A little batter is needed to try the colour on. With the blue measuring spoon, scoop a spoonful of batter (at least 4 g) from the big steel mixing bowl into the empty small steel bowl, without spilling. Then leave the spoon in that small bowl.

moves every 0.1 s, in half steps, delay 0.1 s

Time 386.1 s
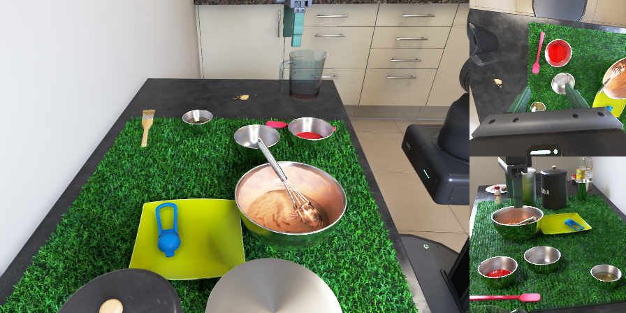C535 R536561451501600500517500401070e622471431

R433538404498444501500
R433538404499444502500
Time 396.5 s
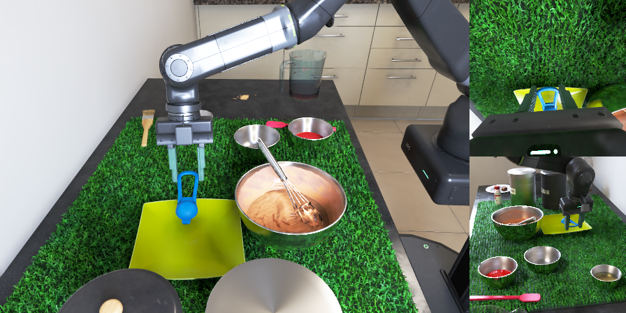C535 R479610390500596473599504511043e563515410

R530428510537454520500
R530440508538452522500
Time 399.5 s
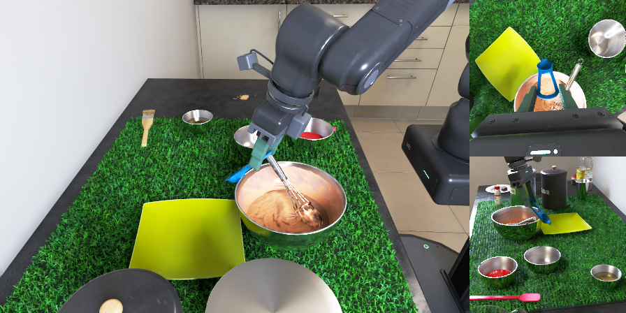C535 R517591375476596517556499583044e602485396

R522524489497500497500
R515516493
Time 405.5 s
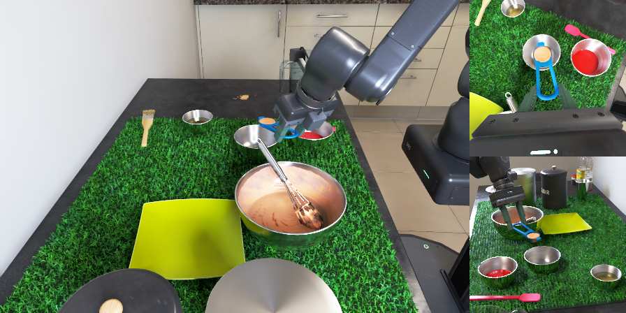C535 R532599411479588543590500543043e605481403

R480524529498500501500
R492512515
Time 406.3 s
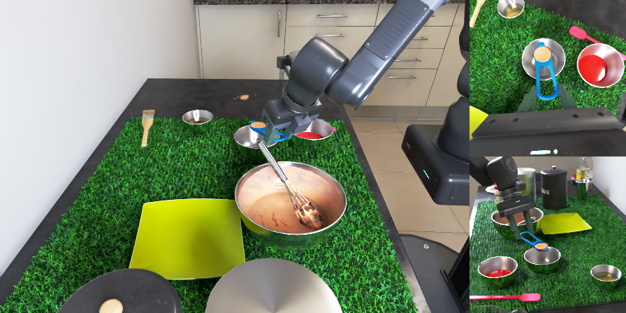C535 R528604416479588542590500544043e599484405

hold
hold
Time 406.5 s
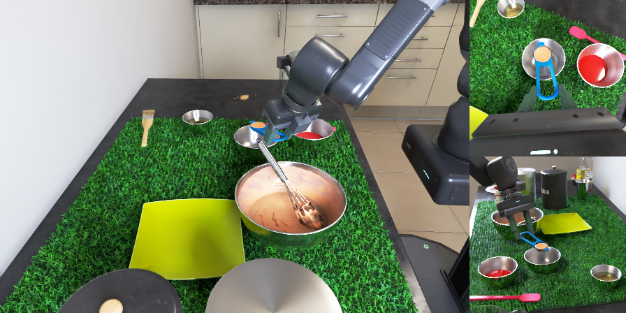C535 R528604416479588542590500544043e599484405

hold
hold
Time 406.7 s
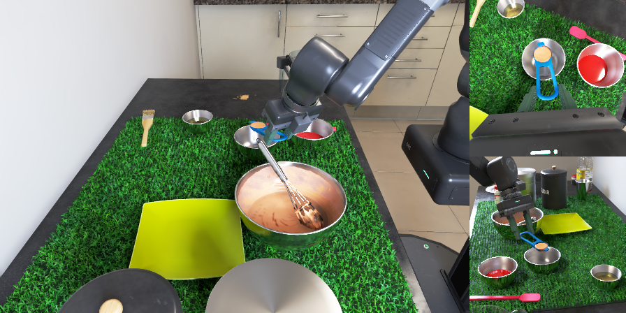C535 R528604416479588542590500544043e599484405

R501494502488500493500
R501492502473500487500
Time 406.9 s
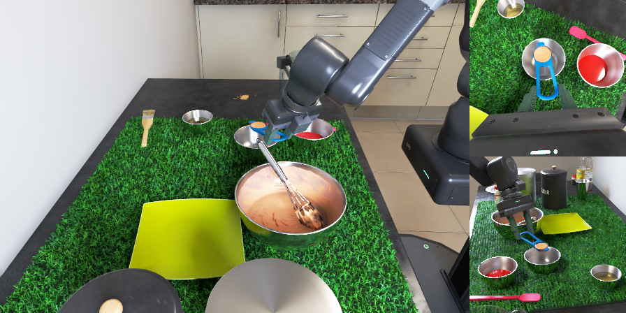C535 R528604416480589542590500544043e599484405

R502488501463500482500
R502484501458500479500
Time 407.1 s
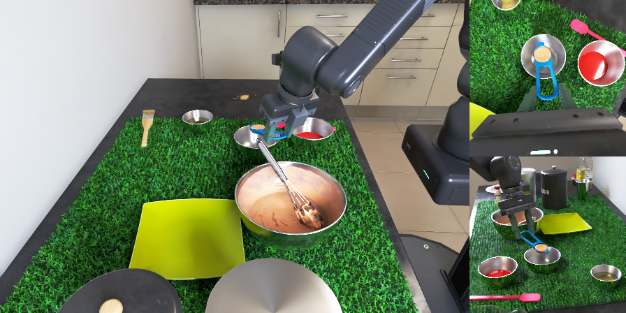C535 R528603416485594531590500544043e599483407

R500482500456500478500
R499482502454500479500
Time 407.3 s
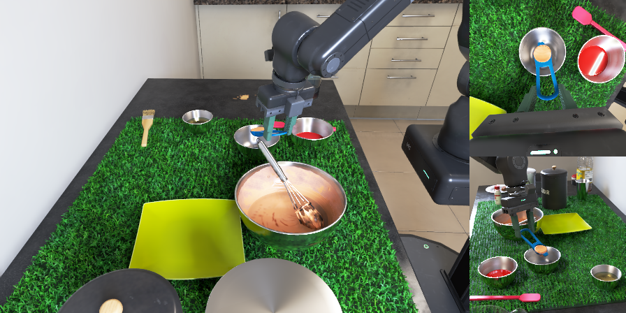C535 R528601416493599515590500543043e600482411

R497482509453500477500
R492482521455500476500
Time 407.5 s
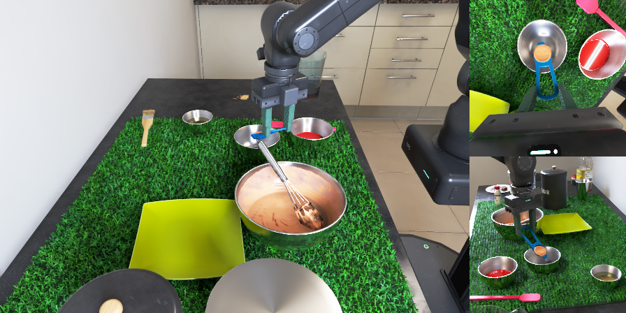C535 R527599416501600497590500543043e599482416

R487482527456500478500
R486480529454500479500
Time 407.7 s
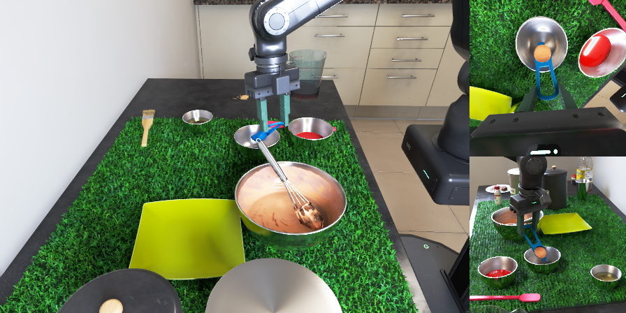C535 R526598419510598481590500543043e595483421

R489480531454500479500
R489480531456500478500
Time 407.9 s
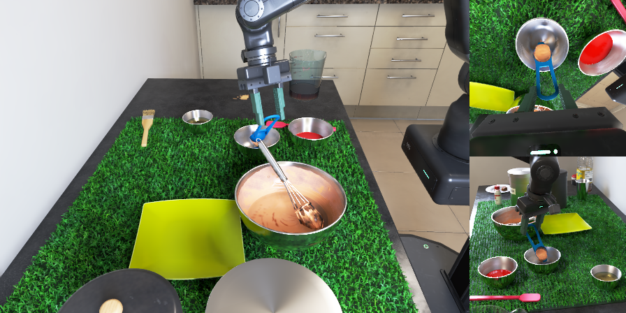C535 R524596422517592464590500543043e590486427

R489482526463500482500
R494486521473500487500
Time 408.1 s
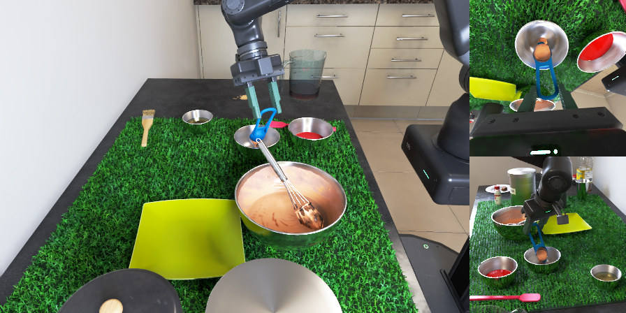C535 R523594426524583450590500543043e584490433

R499492511485500492500
hold
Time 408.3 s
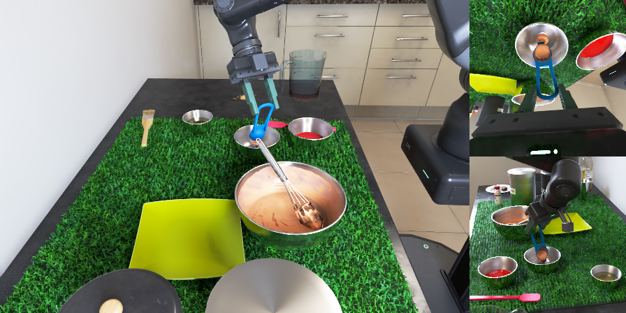C535 R522592428527577443590500544043e581494437

hold
hold
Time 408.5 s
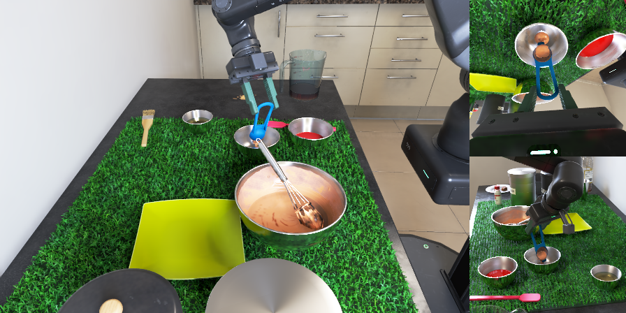C535 R522592428528577442590500544043e580495438

hold
hold
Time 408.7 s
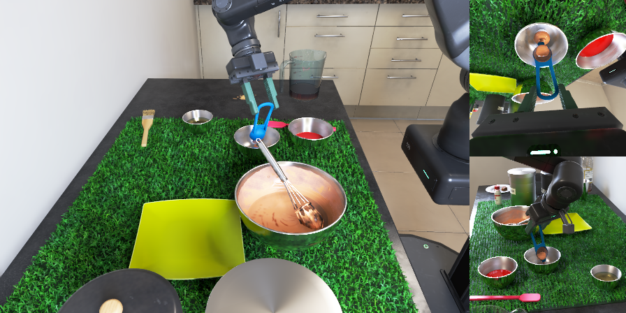C535 R522592428528577442590500544043e580495438

hold
hold
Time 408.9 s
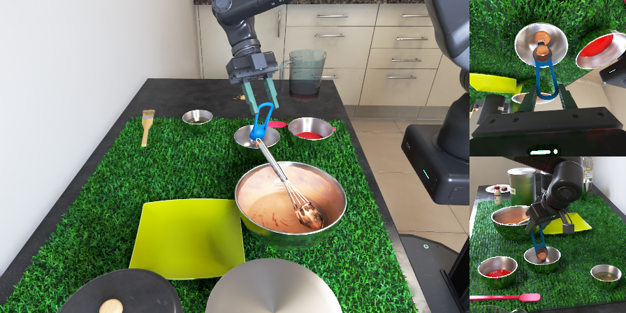C535 R522592428528577442590500544043e580495438

hold
R502500499502500501500
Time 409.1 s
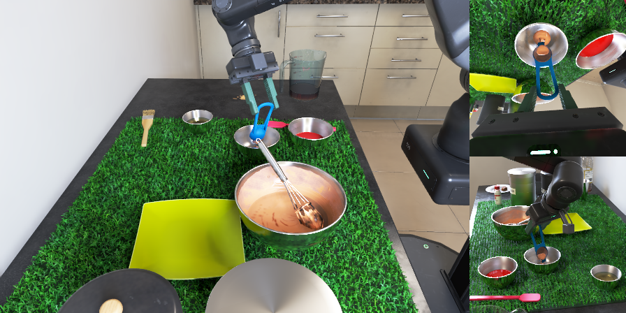C535 R522592428528577442590500543043e580495438

R505508494510500505500
R509518487522500512500
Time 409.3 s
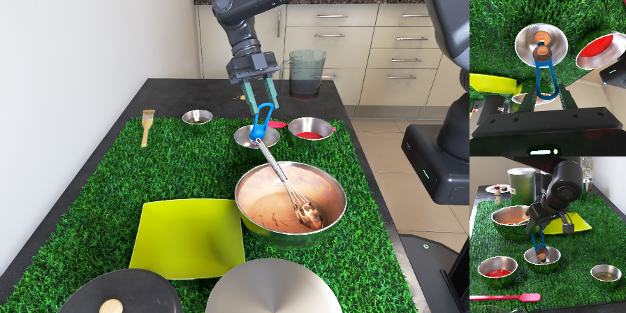C535 R522593428527578444590500543043e580494438

R511528480535500519500
R512534478544500520500
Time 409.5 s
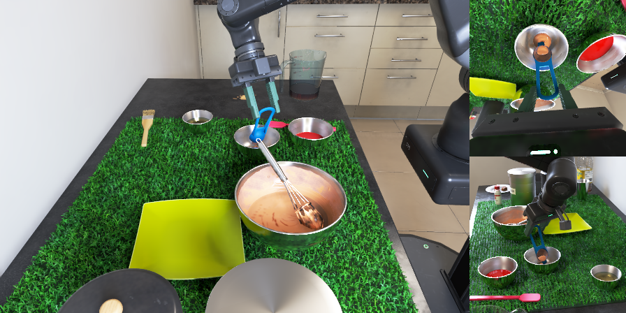C535 R523595426523584452590500543043e582492435

R512536478546500521500
R512534478544500522500
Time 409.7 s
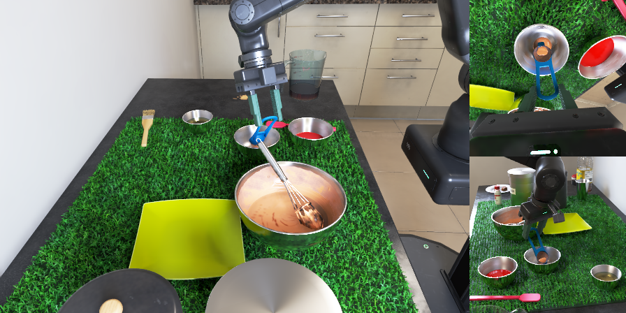C535 R524599423517593467590499543043e586489430

R509526483535500519500
R507520488527500515500
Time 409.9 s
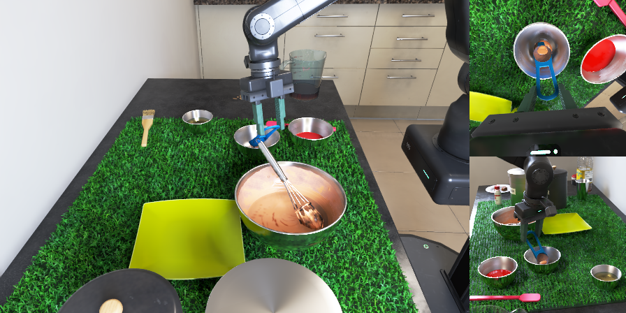C535 R525603421509598482590500543043e590486424

R506518494520500511500
R505518496515500508500
